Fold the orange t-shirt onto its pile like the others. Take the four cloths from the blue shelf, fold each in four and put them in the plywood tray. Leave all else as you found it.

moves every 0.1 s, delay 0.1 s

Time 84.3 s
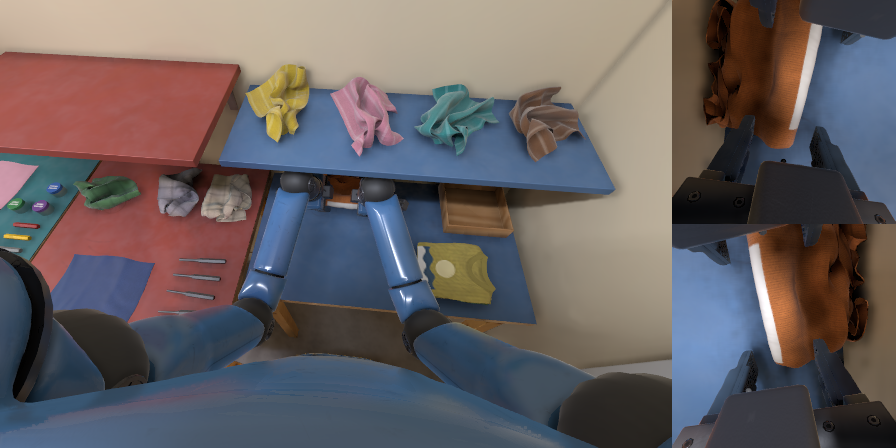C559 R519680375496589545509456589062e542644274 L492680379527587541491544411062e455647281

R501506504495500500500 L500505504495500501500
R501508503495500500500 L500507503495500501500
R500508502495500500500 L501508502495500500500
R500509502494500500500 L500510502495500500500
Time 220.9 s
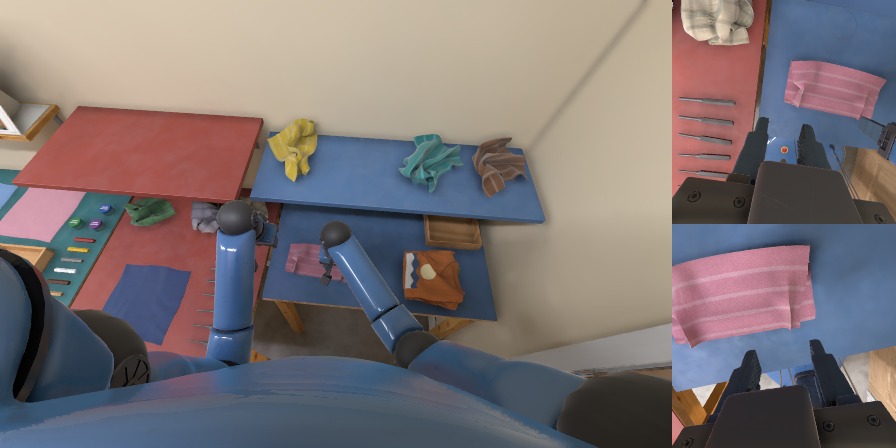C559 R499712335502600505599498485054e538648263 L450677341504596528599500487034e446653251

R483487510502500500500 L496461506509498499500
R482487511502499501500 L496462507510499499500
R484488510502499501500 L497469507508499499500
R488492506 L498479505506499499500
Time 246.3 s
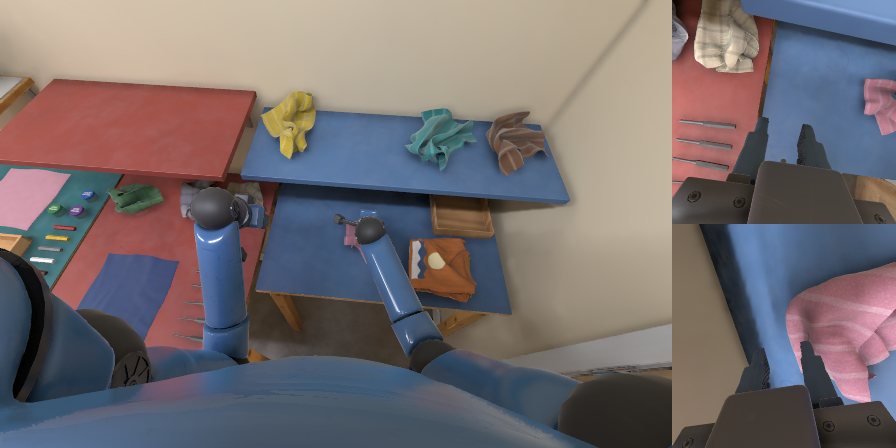C559 R523697368504577564494564423035e547652253 L448656345505589545599500490034e446653255

R505493464501487495500
R506497467500485494500
R505499471500484493500
R504500475500484493500
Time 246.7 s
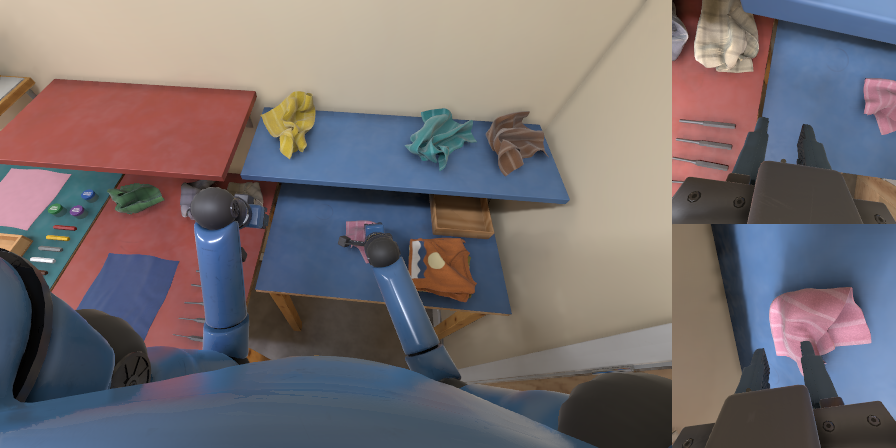C559 R525694353497576565516564425038e553653237 L448656345505589545599500490034e446653255

R503500478500484494500
R503499480501485494500
R503498483502485493500
R503497485503484493503
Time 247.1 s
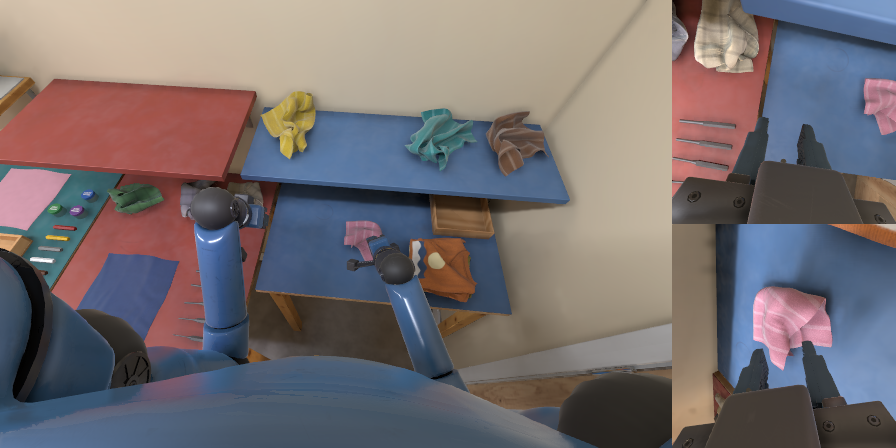C559 R527694343489576564540562433039e555653228 L448656345505589545599500490034e446653255

R502497487503484493500
R502496489504485493500
R502495491505486494500
R502495492506486494500
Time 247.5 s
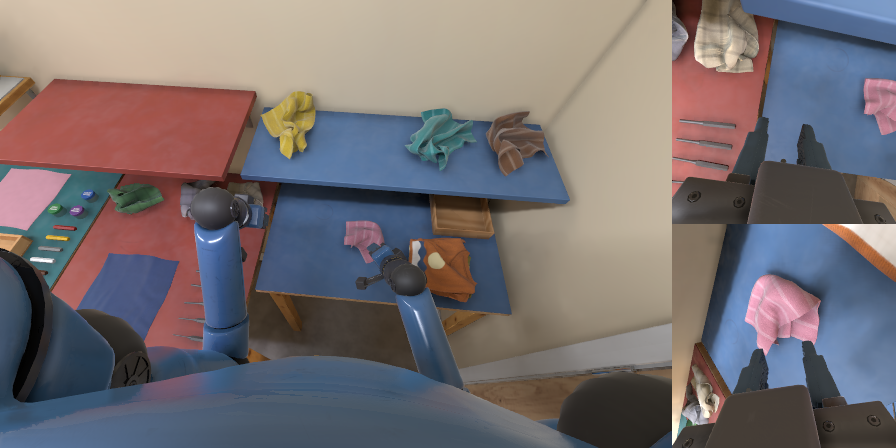C559 R528693338482574565561560448041e556652221 L448656345505589545599500490034e446653255

R502494494507486493500
R502493496507486492500
R503492498508487492500
R504491499509488492500
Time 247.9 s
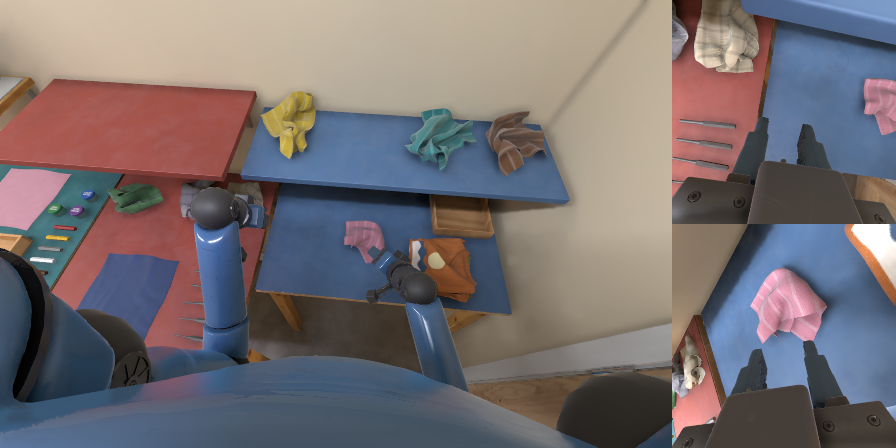C559 R529690335476570567575558467042e556651217 L448656345505589545599500490034e446653255

R505490500509488492500
R505490501510489492500
R506489503511490492500
R506489504511491491503
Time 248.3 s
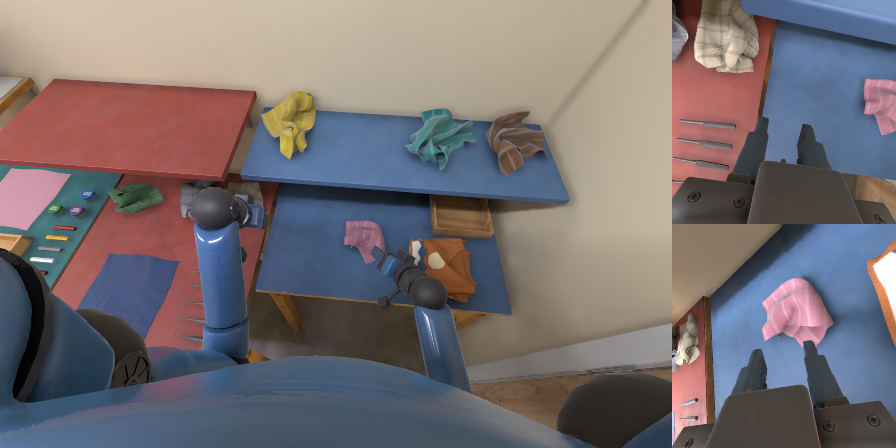C559 R531686335471563572585551489042e555650213 L448656345505589545599500490034e446653255

R508488504511492490500
R509487505512492490500
R510486506512493490500
R511486507512495490500
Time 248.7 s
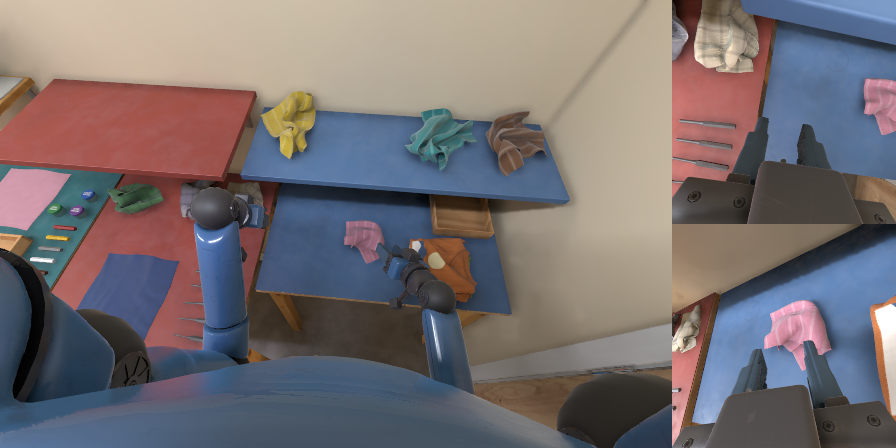C559 R535680338470553579593536511044e553649211 L448656345505589545599500490034e446653255

R513486507512496489500
R514486507512496488500
R515485507513497488500
R515486507512499489500
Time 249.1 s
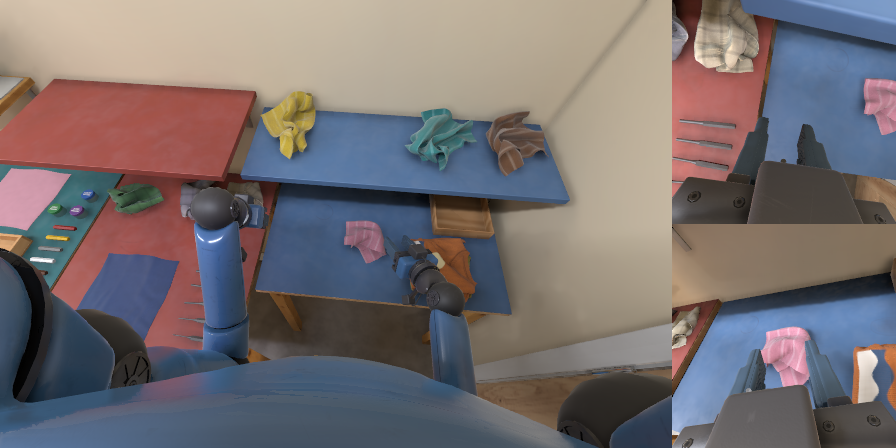C559 R540673341473543586596516522045e551649210 L448656345505589545599500490034e446653255

R513488506509500491500
R510491504507500493500
R506496502504500496500
hold
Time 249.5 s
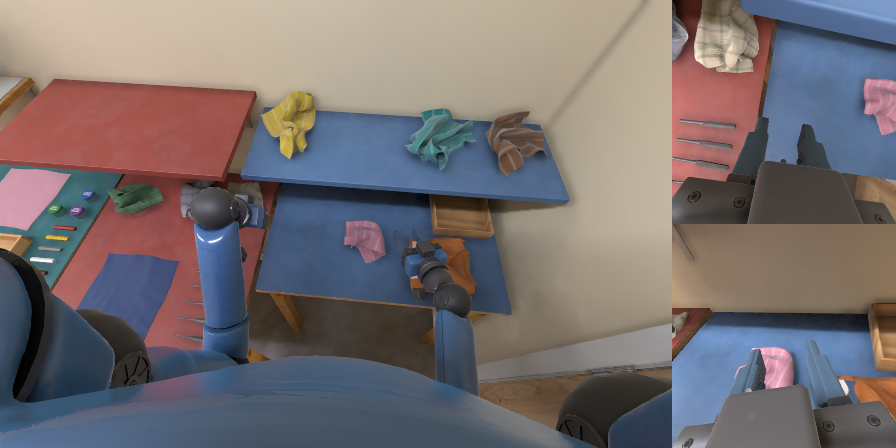C559 R545669343477535591597502524045e550649210 L448656345505589545599500490034e446653255

hold
hold
B495500500
B483500500
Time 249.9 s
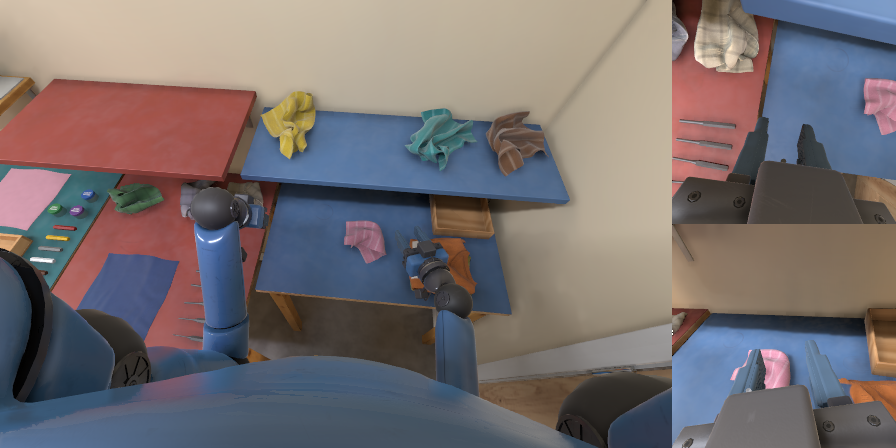C560 R546669343477534591597500524045e549649209 L448656344505589545599500490034e446653254

B469500500
B461500500
B463500500
B476500500
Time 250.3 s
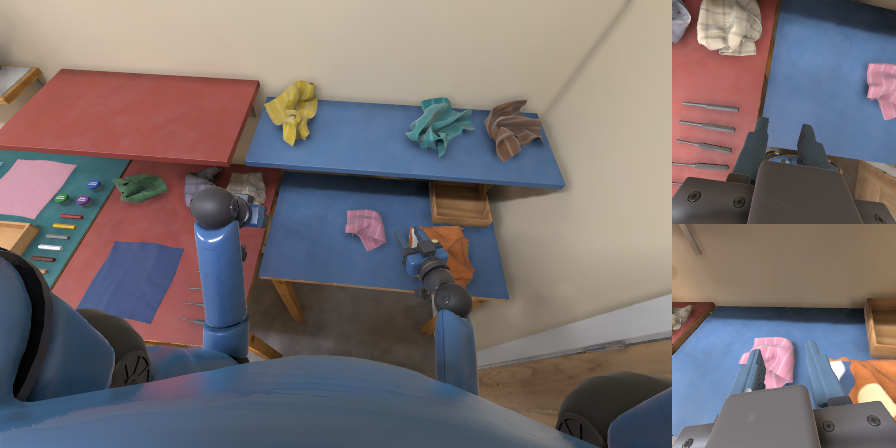C559 R546669344477534591597500524045e550649211 L448656345505589546599500490034e446653256

hold
hold
hold
hold
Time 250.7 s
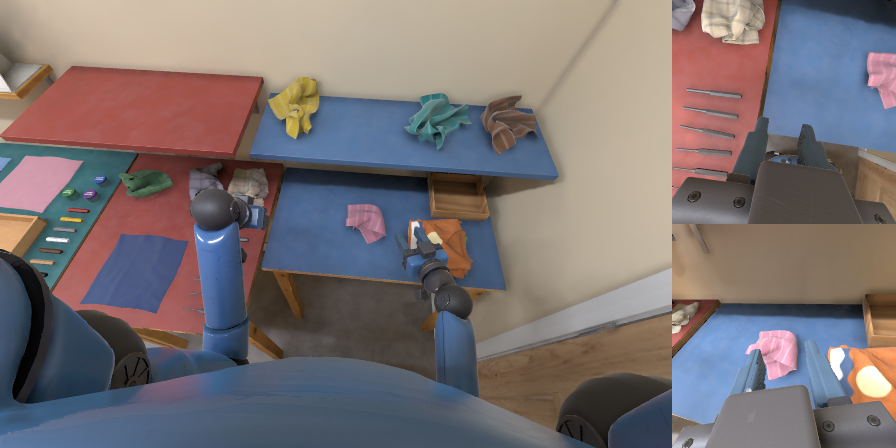C559 R546669343477534591597500524045e550649210 L448656345505589546599500490034e446653255

hold
R499495492
hold
hold
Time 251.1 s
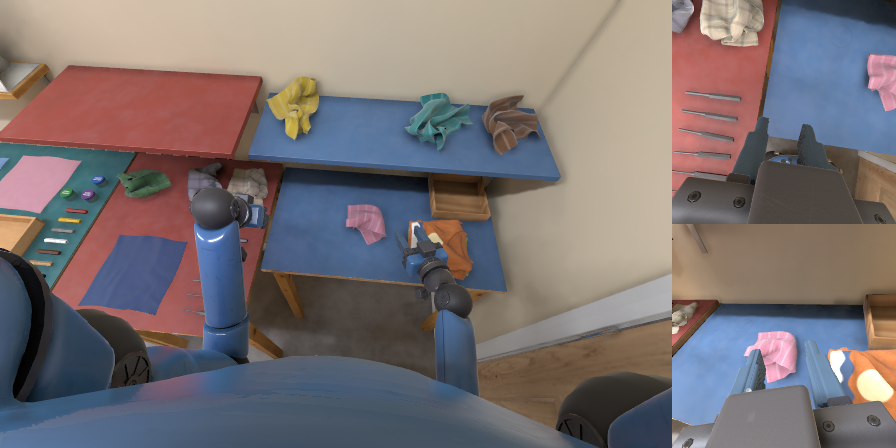C559 R546669344477534591597500524045e550649212 L448656345505589546599500490034e446653256

hold
hold
R500498500 L500498501 B500500500
R500492498e500493500 L500492498e500493500
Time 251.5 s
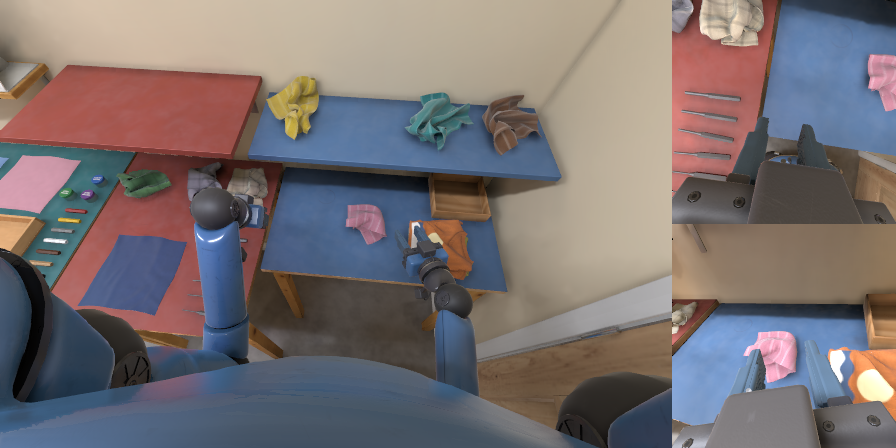C560 R546669343477534591597500524045e549649209 L448656344505589545599500490034e445653254

R500484497e500484500 L500484497e500484498
R500477499e500479500 L500478498e500479500
R500475501e500479500 L500474500e500479504
R500476502e500480500 L500476502e500479503
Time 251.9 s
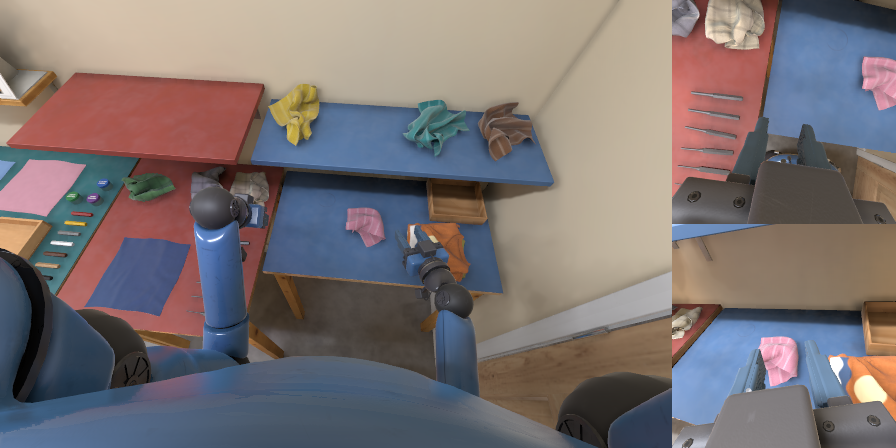C559 R546668343477534591597500524045e550650211 L448655345505589545599500490034e446654256

R500479501e500480500 L500479501e500480501
R500480500e500480500 L500481500e500480500
R500479499e500480500 L500480499e500480500
R500480499e500480500 L500480499e500480499
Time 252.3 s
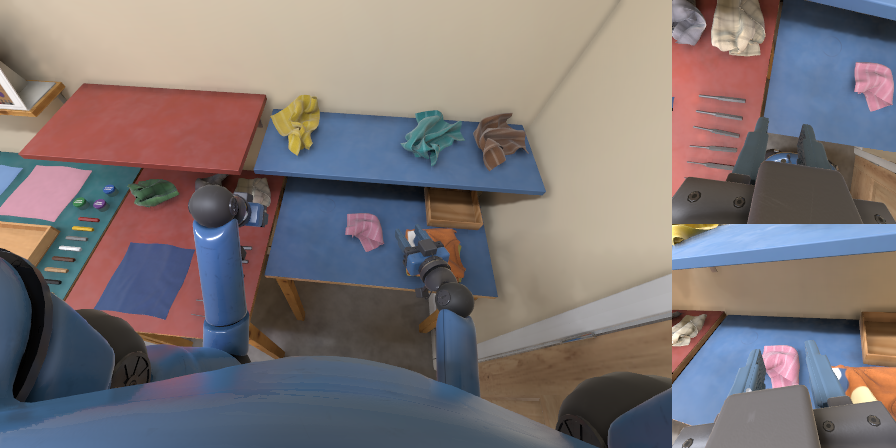C559 R546667343477534591597500524045e550650210 L448655345505589545599500490034e446654256

R500486499e500480500 L500485499e500480495
R500494500e500487500 L500494500e500487495
hold
hold
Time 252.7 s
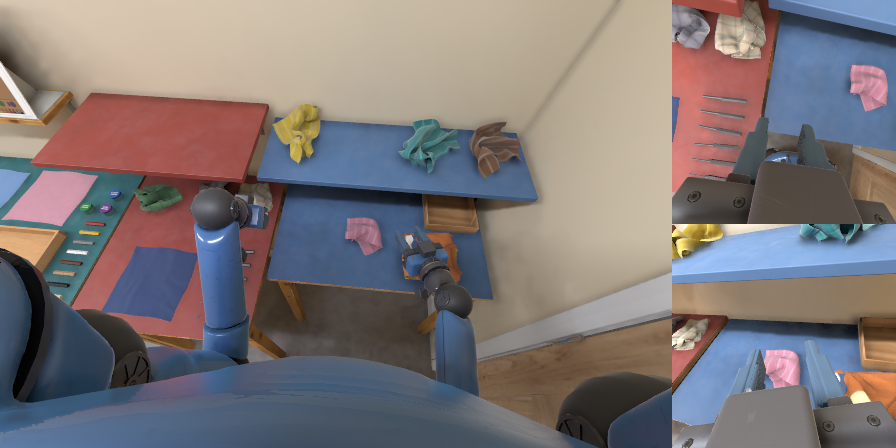C559 R546669343477534591597500524045e550649210 L448657345505589545599500490034e446653255

hold
hold
L504494505502500500500
L508488512503500500503
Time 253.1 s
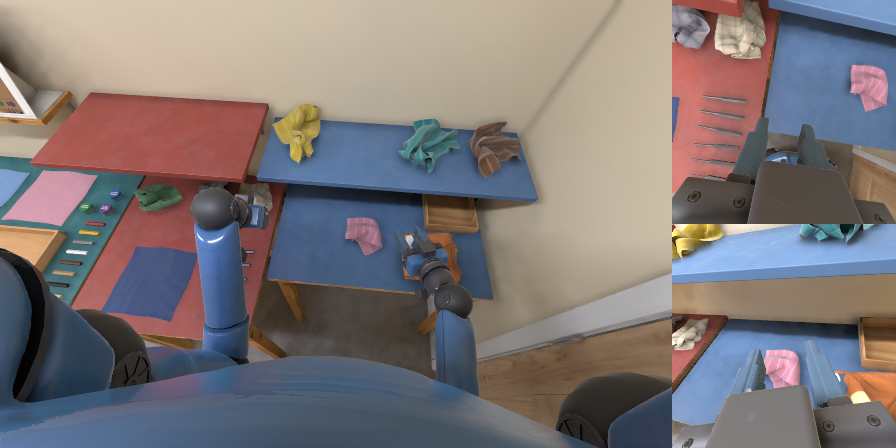C559 R546669343477534591597500524045e550649210 L448656345505589546599500490034e446653255

L513484520504500500500
L517482526505500500505
L518482529504500500500
L518483529503500499500
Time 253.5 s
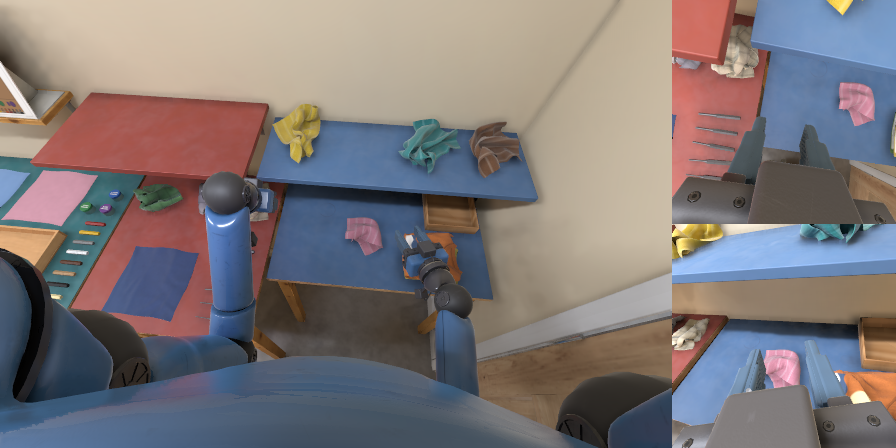C559 R546669343477534591597500524045e550649210 L455648356505585552599501490039e447651267

L518483529503501499500
L517484530502500499504
L517488531500500500500
L517494531498500500500
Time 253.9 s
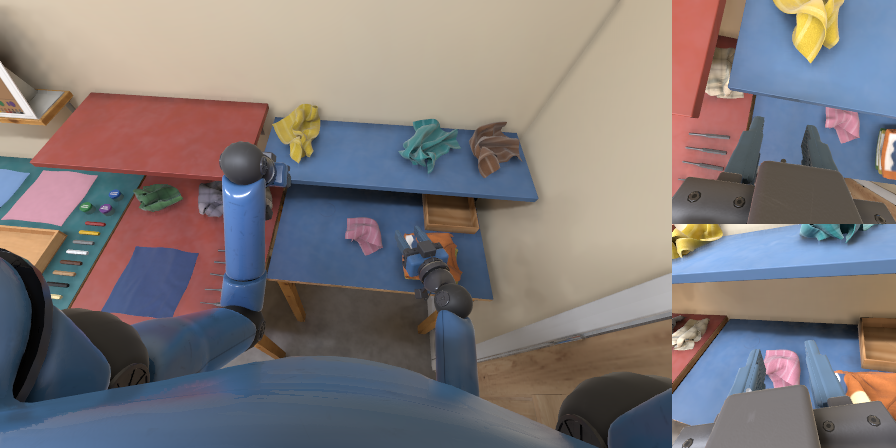C559 R546669343477534591597500524045e550649210 L462642368506584554599500490043e450649277

L517499532496500500500
L516501531495500501500
L512502525495500501500
L508502517496500500503
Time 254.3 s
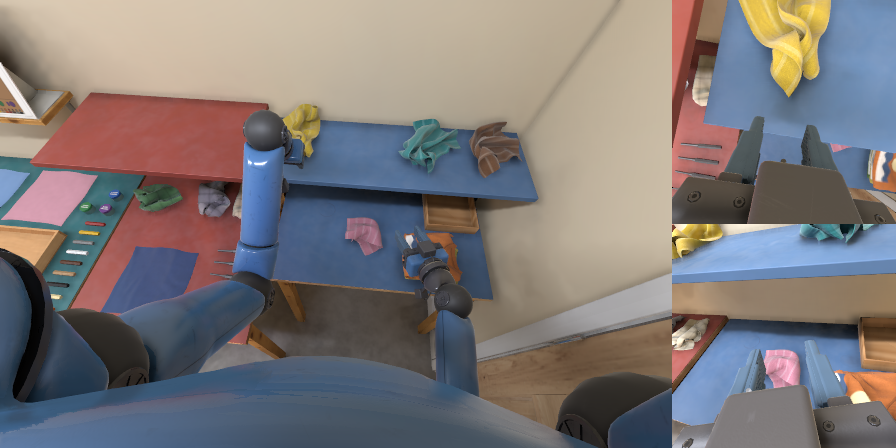C559 R546669343477534591597500524045e549649210 L470642383505588547599500490043e455641294

L504500508498500500500
hold
hold
hold
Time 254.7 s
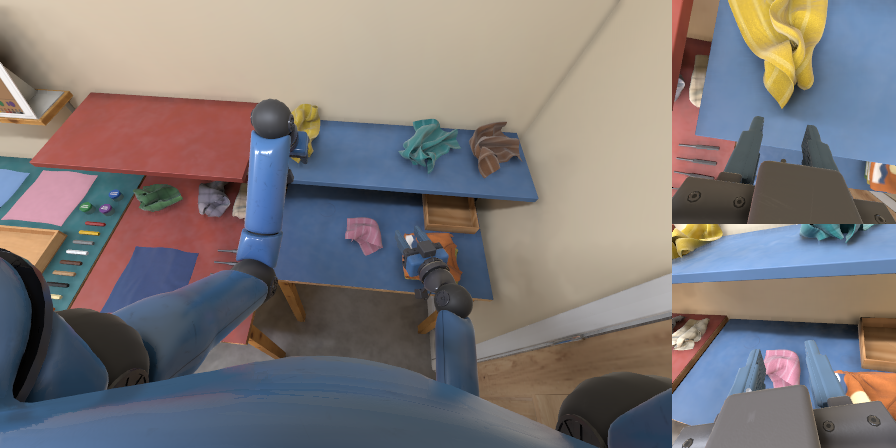C559 R546669343477534591597500524045e550649210 L471642385505589545599500490046e456639297

hold
hold
L500507496502502501500
L499514490504504503500
L498520486508505504497
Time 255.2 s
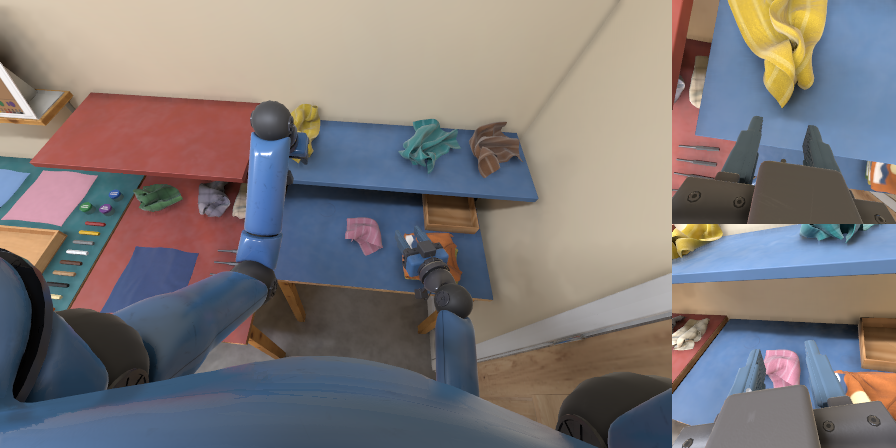C559 R546669343477534591597500524045e549649210 L471645384504588547599502487046e455642292

L497521487512506505500
L497516494514506505500
L498508502515506505500
L499499508516505504500
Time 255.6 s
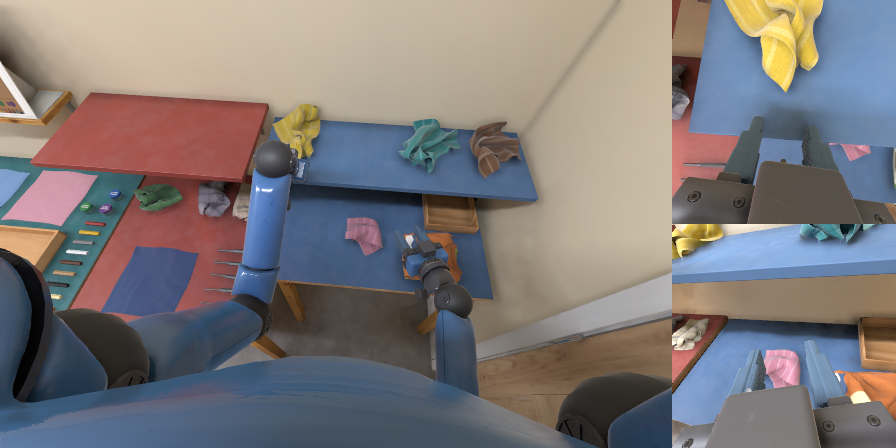C559 R546669343477534591597500524045e550649210 L470652380503578562597512480043e452649277

L500492512516504503500
L501486515516503503500
L501483517516503503500
L501489520514503503500
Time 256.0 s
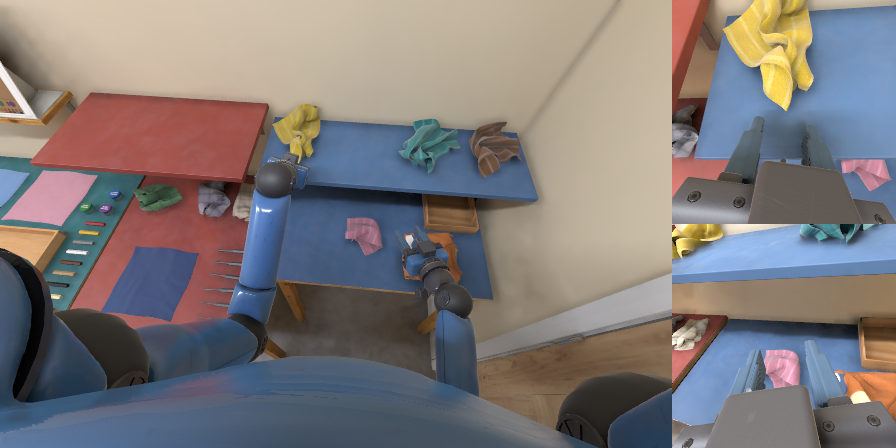C559 R546669343477534591597500524045e550649210 L470648386504561579595522478043e451650271

L501498523513503503500
L502506521509502502500
L501512516505501502500
L501508509502501501500
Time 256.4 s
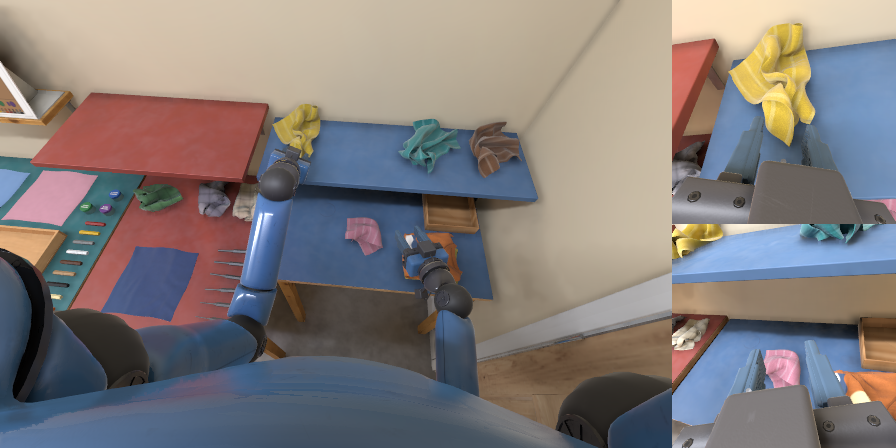C559 R546669343477534591597500524045e550649210 L471648395505548588593529479043e451650272

hold
hold
hold
hold
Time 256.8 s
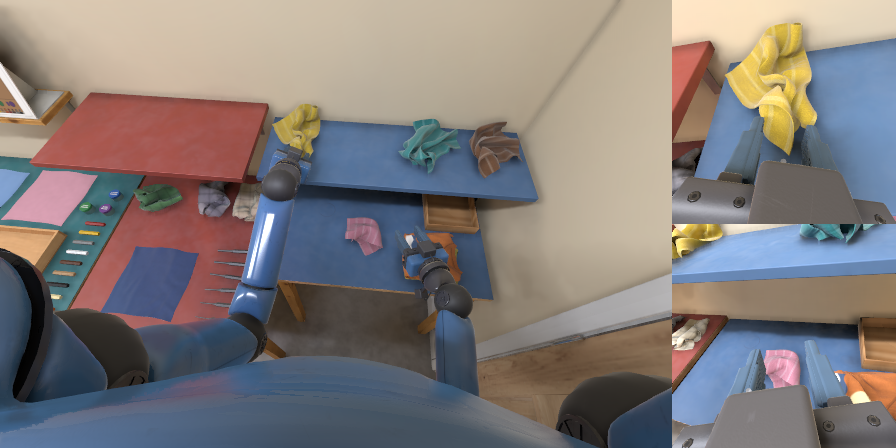C559 R546669343477534591597500524045e550649210 L471650396505547588593530479043e451650272

L500500502500498501500
L500500504500496501497
L500500504500496501500
L500500502500496501500
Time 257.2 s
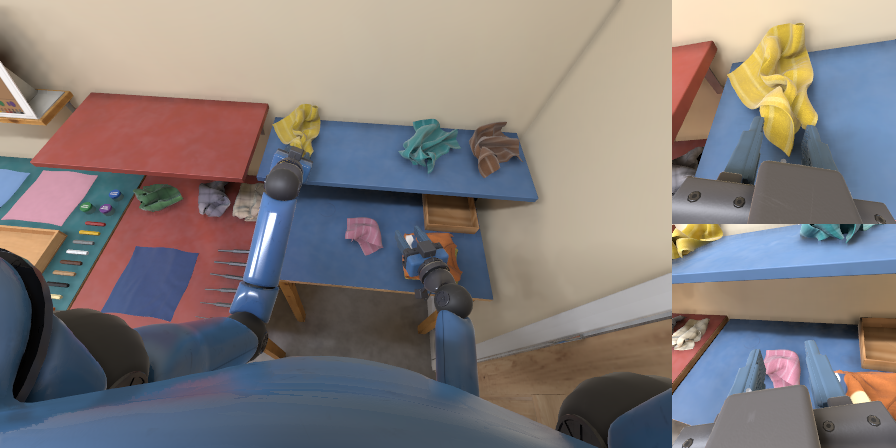C559 R546669343477534591597500524045e550649210 L471650397501547588593531482043e452650273

L499500501500496501500
L499500501500496501500
L499500500500496501487
L499501500500496502480
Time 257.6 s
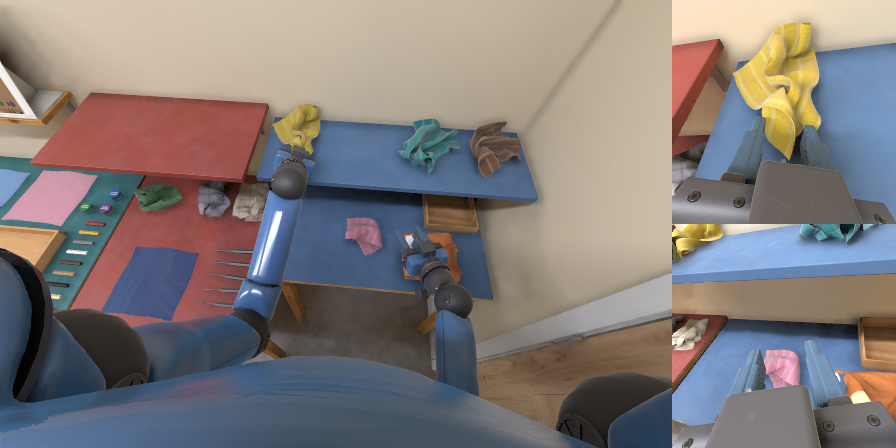C559 R546669343477534591597500524045e550649210 L471650398495547588594533488033e453649274

L499502501500496502500
L499502501500496501494
L499501500500495501500
L499501500500495501495
